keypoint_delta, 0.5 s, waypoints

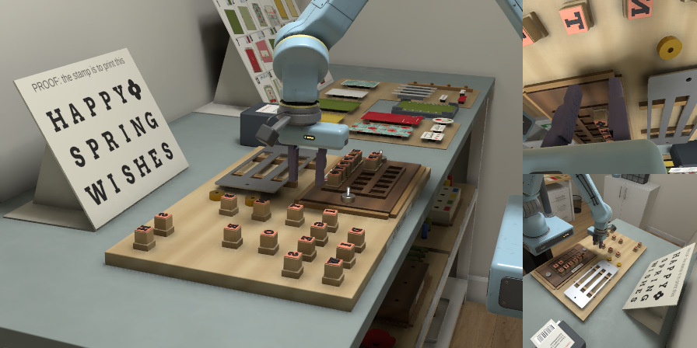R 65 384 1184, 0 100 0, -93 0 36, 32. Camera 1287, 1 31 95, 100 -2 0

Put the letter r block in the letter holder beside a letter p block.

R395506363499500500499500500
